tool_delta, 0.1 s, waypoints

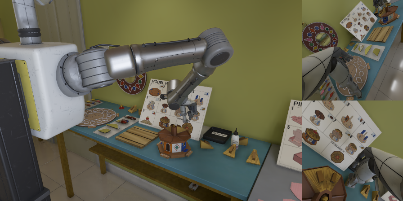R 185 505 1093, 13 99 -7, 62 -3 78, 9, tips 17 32 122, 18 69 124, 7 47 80, -11 44 71. L -511 428 1328, 0 100 0, -91 0 -42, 104, tips 9 10 133, 25 -112 135, 6 -113 135, -11 -113 131. Base. Camera 650, -1 33 94, 100 3 0

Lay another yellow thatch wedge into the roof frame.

R472513533498517466501t500500500i500500500m500500500r500500500 L499500500501500500500t500500500m500500500 B500500500
